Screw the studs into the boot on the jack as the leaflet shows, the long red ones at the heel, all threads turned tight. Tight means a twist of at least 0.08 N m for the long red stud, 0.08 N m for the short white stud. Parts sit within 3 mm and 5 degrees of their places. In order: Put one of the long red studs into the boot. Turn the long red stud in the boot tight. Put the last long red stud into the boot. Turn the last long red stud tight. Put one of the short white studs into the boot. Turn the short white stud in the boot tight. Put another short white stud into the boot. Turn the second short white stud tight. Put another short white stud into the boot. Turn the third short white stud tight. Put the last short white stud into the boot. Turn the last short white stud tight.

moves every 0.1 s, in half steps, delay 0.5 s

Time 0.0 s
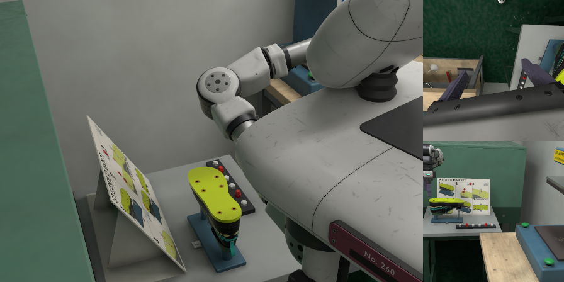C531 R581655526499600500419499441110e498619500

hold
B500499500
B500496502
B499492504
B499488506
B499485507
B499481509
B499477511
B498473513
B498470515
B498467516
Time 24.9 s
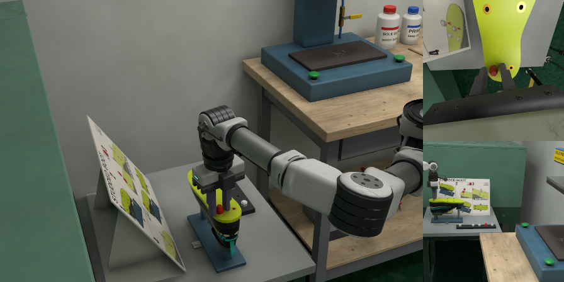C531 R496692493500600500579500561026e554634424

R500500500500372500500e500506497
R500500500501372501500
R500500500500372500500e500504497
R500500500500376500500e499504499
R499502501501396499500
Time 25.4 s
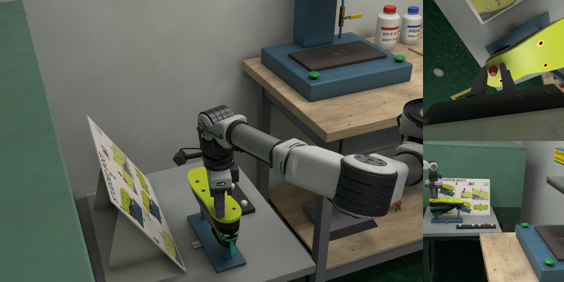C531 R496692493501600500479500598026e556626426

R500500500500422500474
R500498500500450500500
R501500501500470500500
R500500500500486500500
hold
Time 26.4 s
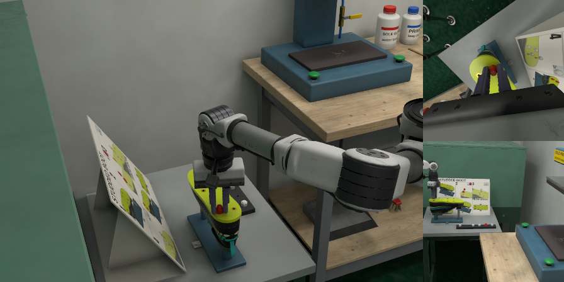C531 R496692493500600500400500493015e556623426

R500500500500600500500
R500500500500626500500
R500500500500626500500
R499500499500628500500e492540491
R499500499499628501500
R499500499499628501500
R499500499499628501500
R499500499499628501500
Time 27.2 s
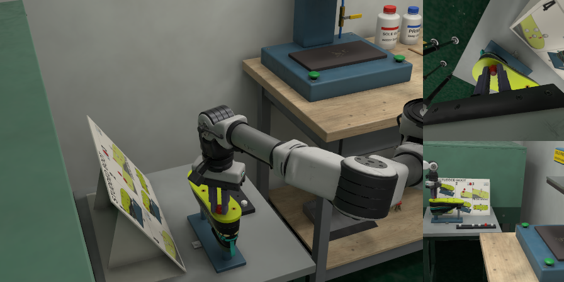C531 R496692493500600500411500546015e555627425

R499500499499628501500
R499500499499628501500
R499500499499628501500
R499500499499628501500
R500500500500628500500
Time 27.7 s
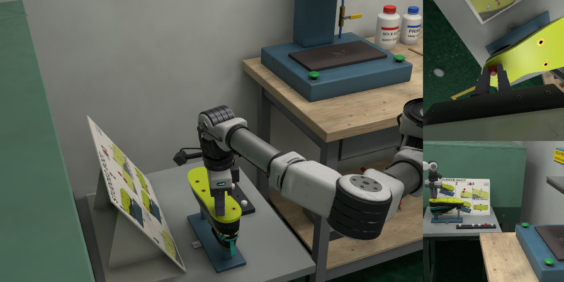C531 R496692493501600500502500600015e554636424

R500500500500628500500
R500500500501628501500
R500500500500628503500
R500500500499628501500
R500500500499628501500
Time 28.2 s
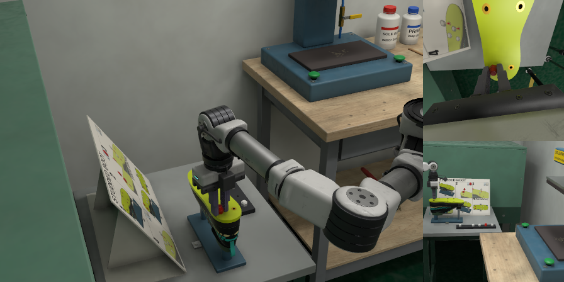C531 R496692493500600500591500541015e553641423

R500500500500628500500e501490501
R501500499500628500500
R501500499499624501500
R501500499499604501500
R501500499500578500511
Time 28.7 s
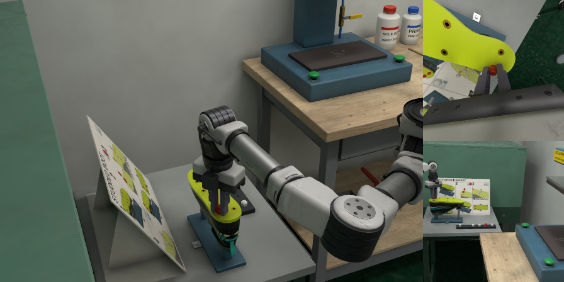C531 R496692493500600500577500436015e552646423

R501500499500552500500
R501500499500532500500
hold
R500502500500504500500
hold
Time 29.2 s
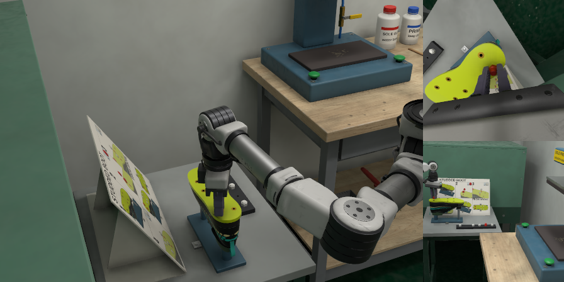C531 R496692494500600501482500402015e552647423

R500500500
hold
hold
hold
R500500500500450500500
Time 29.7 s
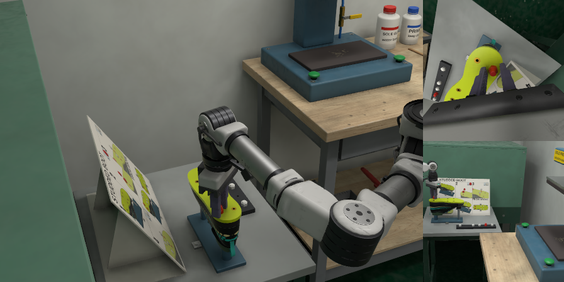C531 R496692493500600501457501410026e552648423

R500500500500400500500
R500500500500374500500
R500500500500372500500
R500500500501372499500
R500500500501372499500
R499500501501372499500
R500500500500372500500
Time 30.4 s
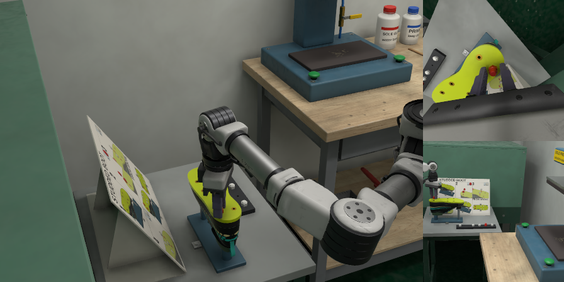C531 R496692493500600501477500403026e552647423

R500500500500372500500
R500500500500372500500
R500500500501372499500
R500500500500372500500
R500498500501372501500
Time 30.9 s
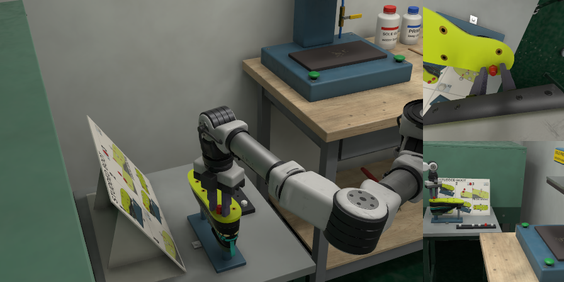C531 R496692493500600500584500446026e553641423

R500498500501372501500e506476503
R500500500503372500500
R500500500501372499500
R500500500500372500500
R500500500500372500500e501486504
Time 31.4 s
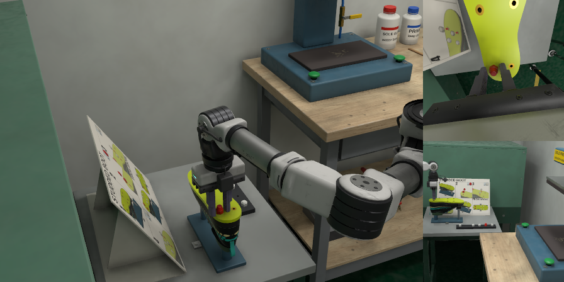C531 R496692493500600500585500552026e554634424

R501500501500372500500e499504499
R500500500501372499500
R500500500501372499500e500502500
R500500500500376500500e500500500
R500500500500396500500
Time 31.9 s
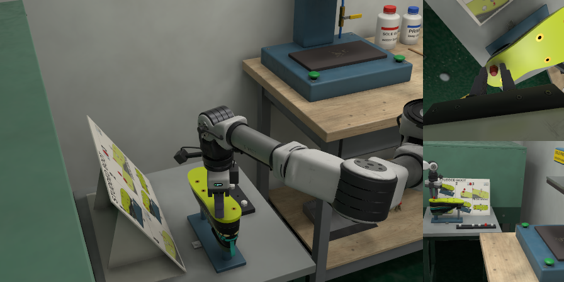C531 R496692493500600500490500599026e556627425

R500500500500422500474
R500500500500450500500
R500500500500470500500
R500500500500486500500
hold
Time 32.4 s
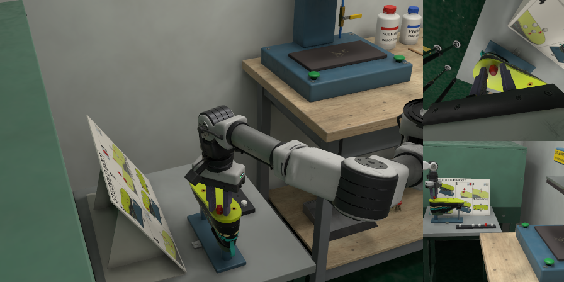C531 R496692493500600500406500535026e556627425

hold
hold
hold
hold
R500500500500550500500
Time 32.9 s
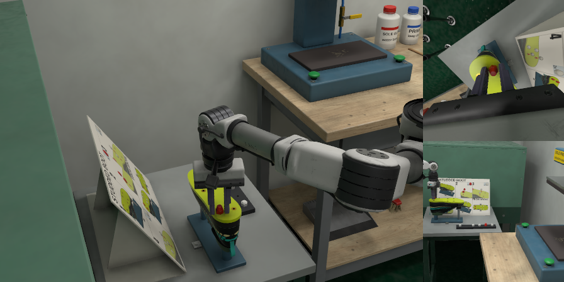C531 R496692493500600500400500493022e556623426

R500500500500600500500
R500500500500626500500
R500500500500626500500e490540492
R500500500500628500500
R500500500499628501500
R500500500499628501500
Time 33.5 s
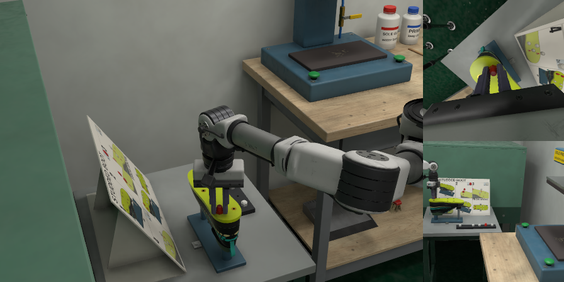C531 R496692493500600500401500514015e556624426

R500500500499628501500
R500500500499628501500
R500500500499628501500
R500500500500628500500
R500500500500628500500
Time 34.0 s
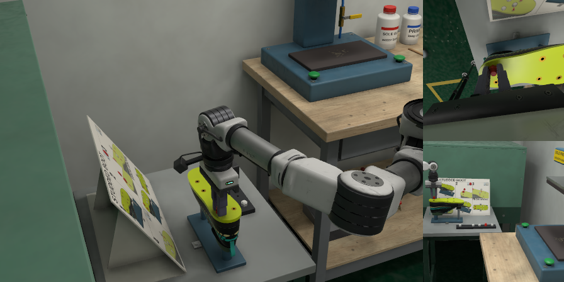C531 R496692493500600500469500595015e554633424

R500500500499628501500
R500500500499628501500
R500500500499628501500
R499500499499628501500
R499500499499630501500
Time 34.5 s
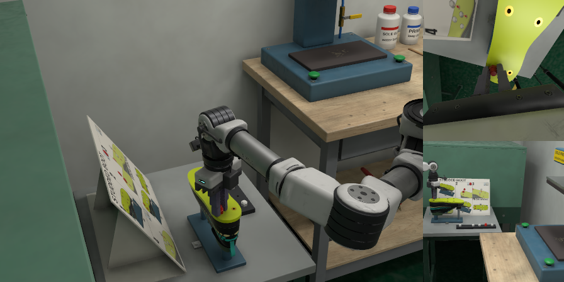C531 R496692493500600500564500577015e553639423

R500500497499628501500
R501500499499628501500
R500500500499628501500e503492497
R500500500500628500500
R501500499500624500500
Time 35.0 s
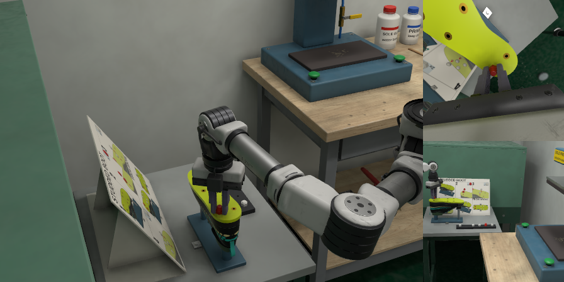C531 R496692493500600500597500476015e552644423

R501500499499604501500
R501500499499578501511
R501500499500550500500
R501500499500530500500
R501500499500514500500
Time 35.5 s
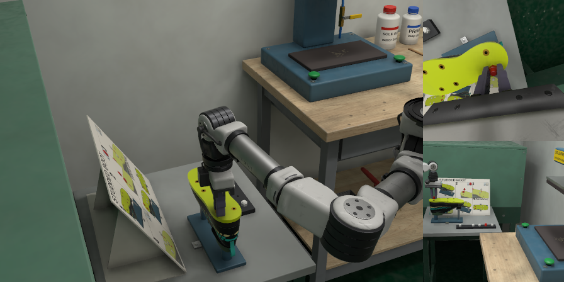C531 R496692493500600500520500402015e552646423

hold
hold
R500500500500500500500
hold
hold
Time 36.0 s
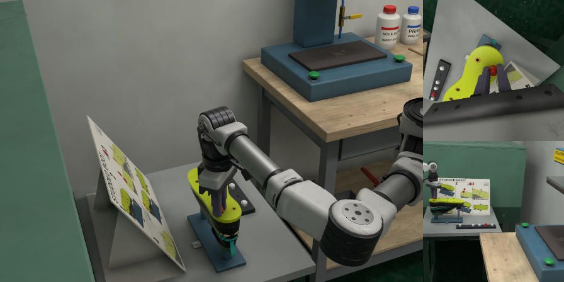C531 R496692493500600500457500409020e552648423

hold
R499500501500452500500
R499500501500404500500
R500500500500378500500
R500500500500378500500
R500500500501376499500
R500500500501376499500
R500500500500376500500
R500500500500378500500
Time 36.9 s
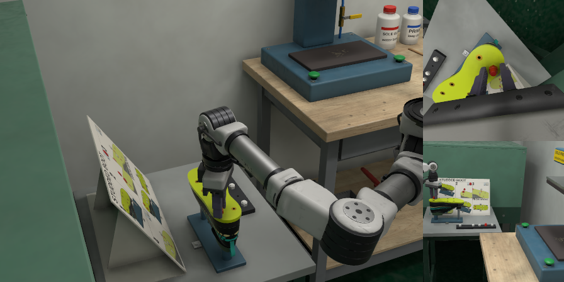C531 R496692493500600500487500401026e552647423

R500500500500378500500
R500500500501376501500
R500498500501376501500
R500500500501376499500
R500500500501378499500
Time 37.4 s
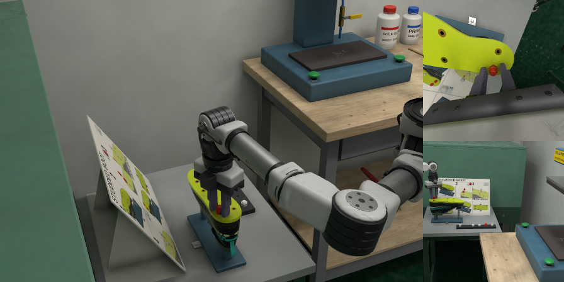C531 R496692493500600500581500442026e553642423

R499500501500378500500
R500500500500376500500
R500500500501376501500
R500500500501376501500
R501500501501382499500
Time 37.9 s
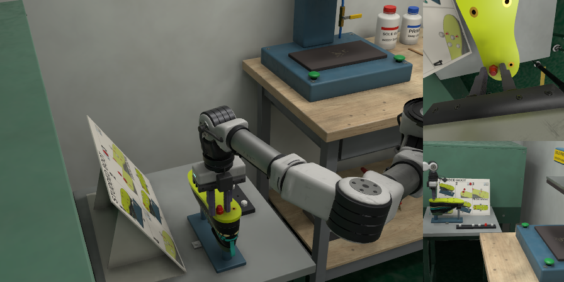C531 R496692493500600500590500544026e554636423

R500498500501400499500
R500500500500424500474e499510499
R500500500500450500500
R500502500500470500500
R500498500500486500500
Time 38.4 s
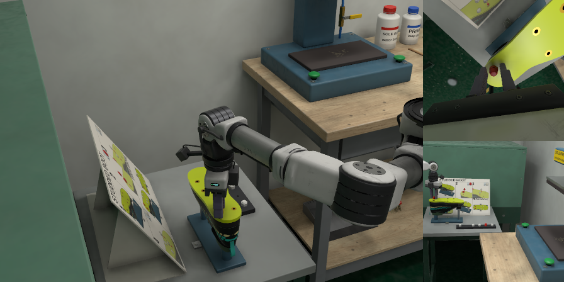C531 R496693493500600500503500600026e555628425

hold
R500500500
R500500500500500500500
hold
hold
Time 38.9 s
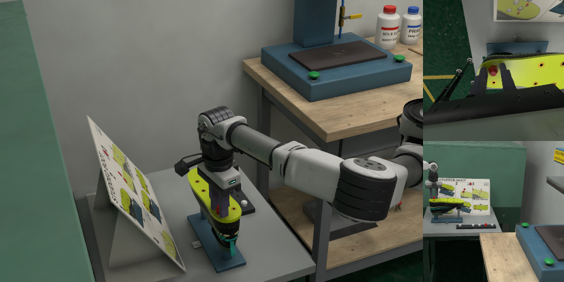C531 R496693493500600500445500584026e555627425

hold
R500500500500546500500
R500500500500590500500
R500500500500614500500e493536493
R500500500500616500500
R500500500500616500500
R500500500499616501500
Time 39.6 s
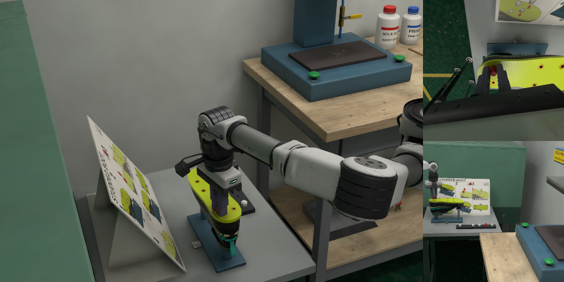C531 R496692493500600500445500584015e556627425

R500500500499616501500
R500500500499616501500
R500500500500616500500
R500500500500618500500
R500500500499618501500
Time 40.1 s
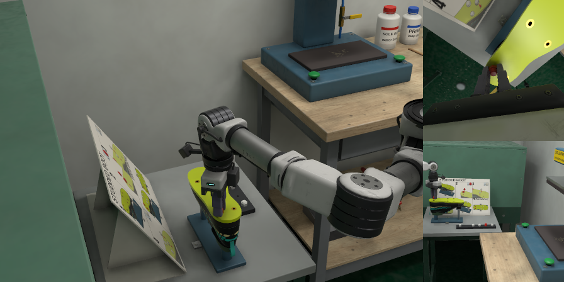C531 R496692493500600500540500592015e554634424

R501500499499616501500
R501500499500616500500
R501500499500616500500
R501500499500616500500
R501500499500614500500
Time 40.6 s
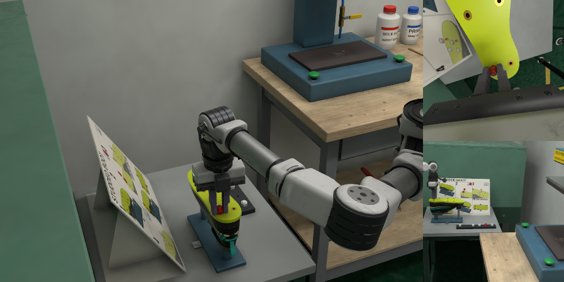C531 R496692493500600500599500514015e553640423

R501500499499608501500
R501500499499598501500
R501500499500586500500
R501500499500574500500
R500500497500560500500
